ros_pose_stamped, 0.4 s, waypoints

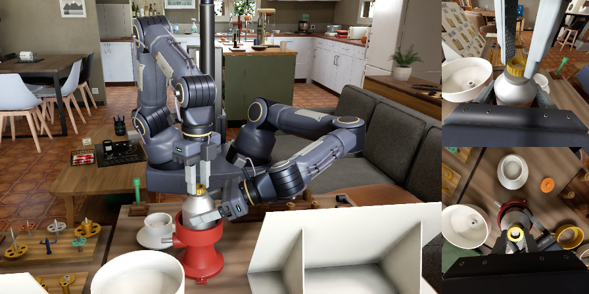R 518 -74 224, 0 0 -100, -66 75 0, 33. L 517 -76 156, -17 -90 -41, -98 19 0, 79. Base. Camera 1280 -121 614, -93 12 -36, 13 99 0
right_pose: {position: {x: 0.5175, y: -0.0744, z: 0.2236}, orientation: {x: -0.353, y: 0.936, z: -0.001, w: 0.000}}
right_gripper: {position: 0.0325}
left_pose: {position: {x: 0.5173, y: -0.0758, z: 0.1563}, orientation: {x: 0.532, y: -0.648, z: 0.347, w: 0.420}}
left_gripper: {position: 0.0791}
base: {forward: 0.0000, left: 0.0000, turn_left: 0.000}

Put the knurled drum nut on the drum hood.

right_pose: {position: {x: 0.5175, y: -0.0745, z: 0.2222}, orientation: {x: -0.345, y: 0.938, z: -0.001, w: 0.000}}
right_gripper: {position: 0.0455}
left_pose: {position: {x: 0.5173, y: -0.0760, z: 0.1547}, orientation: {x: 0.532, y: -0.647, z: 0.348, w: 0.420}}
left_gripper: {position: 0.0692}
base: {forward: 0.0002, left: 0.0001, turn_left: 0.000}
